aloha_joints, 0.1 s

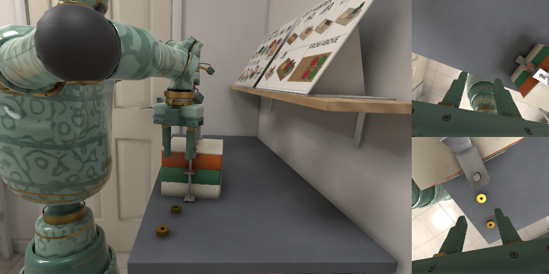R joints 105 53 -94 127 129 -108 38, 387 -204 156, 0 0 -100, 94 -34 0, 46. L joints 131 49 -111 117 144 -103 105, 413 213 240, 0 -1 -100, 17 -99 1, 44. Torso joints 323. Base. Camera 415 -803 335, 6 97 -22, 100 -6 4
[2.292, 0.857, -1.929, 2.044, 2.521, -1.802, 1.838, 0.40, 1.836, 0.918, -1.648, 2.210, 2.252, -1.879, 0.660, 0.42, 0.323, 0.000, 0.000, 0.000]

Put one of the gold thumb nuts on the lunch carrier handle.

[2.292, 0.857, -1.929, 2.044, 2.521, -1.802, 1.838, 0.40, 1.715, 0.934, -1.665, 2.214, 2.093, -1.815, 0.622, 0.42, 0.323, 0.000, 0.000, 0.000]
